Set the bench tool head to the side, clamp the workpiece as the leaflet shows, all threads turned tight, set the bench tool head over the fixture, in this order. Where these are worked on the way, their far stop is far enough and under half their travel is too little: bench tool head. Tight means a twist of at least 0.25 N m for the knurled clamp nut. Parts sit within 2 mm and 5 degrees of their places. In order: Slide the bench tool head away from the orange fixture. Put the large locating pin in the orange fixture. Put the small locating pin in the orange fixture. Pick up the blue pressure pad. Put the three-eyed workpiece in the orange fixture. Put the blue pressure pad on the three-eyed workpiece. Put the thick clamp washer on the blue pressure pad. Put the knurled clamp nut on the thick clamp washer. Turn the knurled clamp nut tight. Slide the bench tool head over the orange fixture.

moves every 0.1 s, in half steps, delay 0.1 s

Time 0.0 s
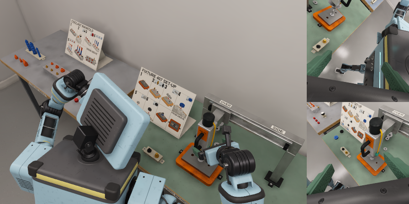C545 R547696388479564574595496530110e560726306 L442710439564563456474464411110e360735473

hold
R500494497e495490493 L498492499
R499478494503500500500e486470479 L498476496503500500500e495472493
R498460493e483450471 L498458493e490452487
R498448493503500500500e489440476 L499448494e488442483
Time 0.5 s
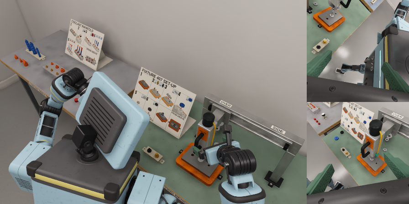C545 R547693387480563575595495530110e558723304 L442706438564564456473465410110e360732472

R498444496e494438482 L500444497501500498500e491440480
R498450499e495442483 L500450500e491446477
R500460500e498446483 L500460500e489454476
R502470504e498450483 L500470503499500502500e489462473
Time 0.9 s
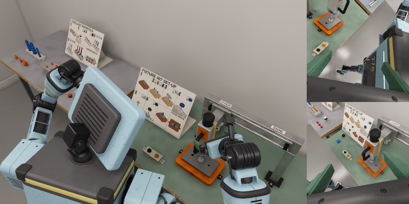C545 R547681386480563575595495530110e557709299 L442694438564563457473466410110e358719468

R502484510497500500500e498454483 L504486508496500502500e487474471
R503500513e498470490 L504504511
R502506510497500500500
hold
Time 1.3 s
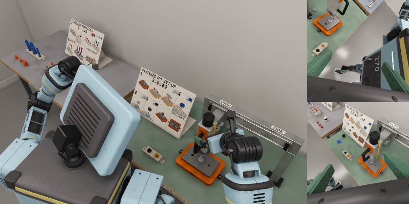C545 R547678388479564574595496530110e556700296 L442692439563563455473464411110e355713462

L500492497
hold
B499501498
B497506489
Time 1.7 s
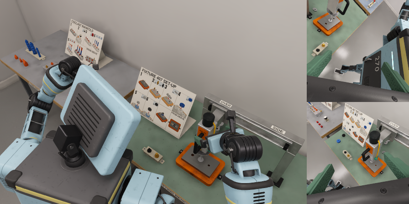C545 R547678388479564574595496530110e556700296 L442692439563563456473464411110e355714463

B493513474
B489521459
B486527449
B485531444
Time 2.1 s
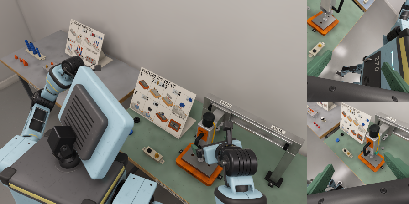C545 R543679376486564575598496521110e546700286 L443692436559563450465464414110e357714467

R497498501 L497500501 B485531444
B487527449
B489521459
B493514472
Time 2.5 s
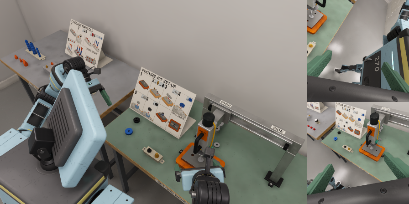C545 R528678355499564577600495505110e517700265 L440692431550563441451464420110e362714475

B497506488
hold
hold
hold
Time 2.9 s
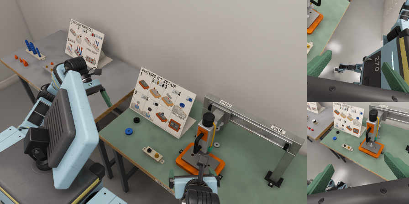C545 R526678351502564577600496502110e508700260 L440692430548563439449464422110e364714477

hold
hold
hold
hold
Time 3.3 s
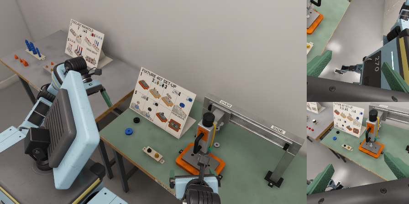C545 R526678351502564577600496502110e508700260 L440692430548563439449464422110e364714477

E501500
E516497
E541493
E563490
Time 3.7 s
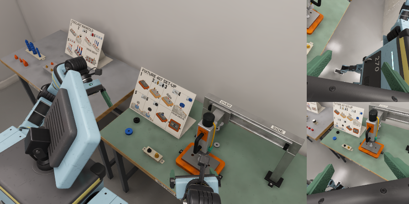C545 R526678351502564577600496502110e508700260 L440692430548563439449464422110e364714477

E567490
E548492
hold
hold
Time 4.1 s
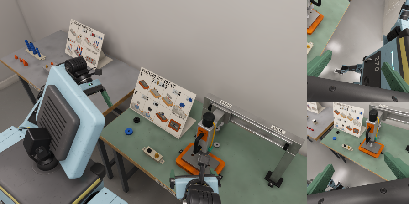C545 R526678351502564577600496502110e508700260 L440692430548563439449464422110e364714477

hold
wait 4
R499500502
R498498506503498500500
R495496512504494501500
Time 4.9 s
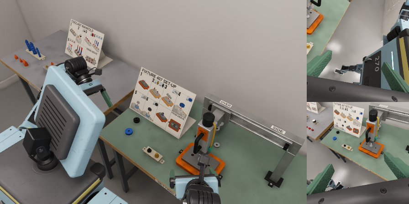C545 R526678351502564577600496502110e508700260 L440692430548563439449464422110e364714477

R492496519507492501500e506502505
R488494527512490502500e505500504
R486490533513488503500e509500508
R482486537517486504500e512504510
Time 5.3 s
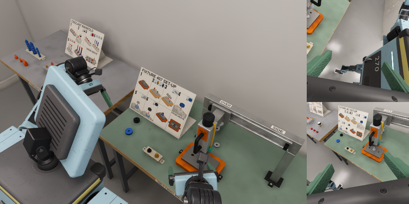C545 R524677355497560580600496507110e510701261 L440692430548563439449464422110e364714477

R478486542520484504500e514506512
R476480545522482505500e515504513
R474476546525482508500e517506514
R475474549529482509500e520512517
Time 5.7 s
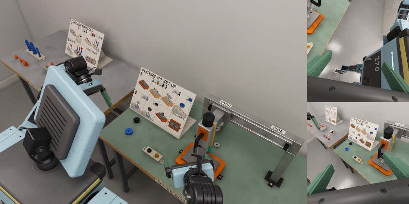C545 R520673364485548587598497519110e513701264 L440692430548563439449464422110e364714477

R472468549531482510500e518510515
R472466549531484513500e520506519
R476462550533486514500e522508521
R477458549536486517500e522508524
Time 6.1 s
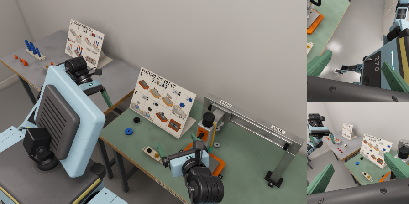C545 R514667375470526592595499532110e518703268 L440692430548563439449464422110e364714477

R483460548535490521500
R490458546535494524500
R496458546534496525500
R504464545531500528500
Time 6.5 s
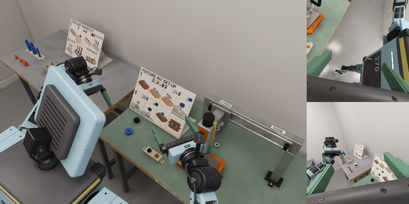C545 R510657386461496592592504539110e523706274 L440692430548563439449464422110e364714477

R514470546528506529500
R521476546524510530500
R529486550519514534500
R536500551513518534500
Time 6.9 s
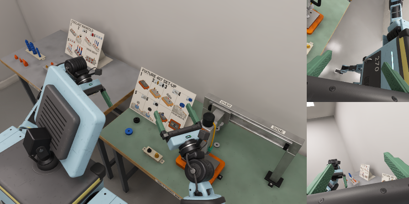C545 R512650396467468589591515539110e528708281 L440692430548563439449464422110e364714477

R539514553509520533500
R543528554503522534500
R542542556496524533500e518510541
R542556553488528529500e517512543
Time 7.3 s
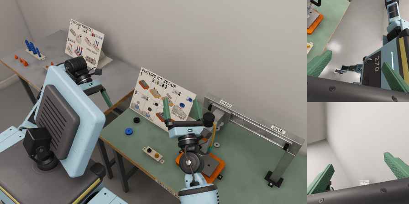C545 R521653408491456590589537527110e533711289 L440692430548563439449464422110e364714477

R539570550483530527500e516514537
R534576544478528523500e514512540
R530578536475528518500
R527584527470528514500
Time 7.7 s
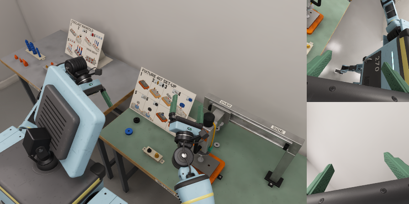C545 R530667419518468593582557503110e536714298 L440692430548563439449464422110e364714477

R520584519465528510500
R514586514462526508500
R509588508462522505500
R503588500461520504500
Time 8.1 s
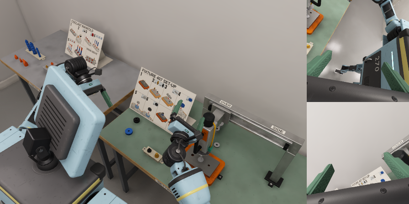C545 R535686424539494592575560472110e539715305 L440692430548563439449464422110e364714477

R499584494459518502500e507512532
R496580489459514499500e506512531
R493576484459512499500e504506527
R491568480460510498500e504504527
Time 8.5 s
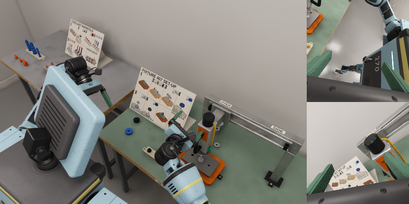C545 R535706423551522583568548445110e540717312 L440692430548563439449464422110e364714477

R488562477461508496500
R488560477463506498500
R489548475467504496500
R489542475469502497500
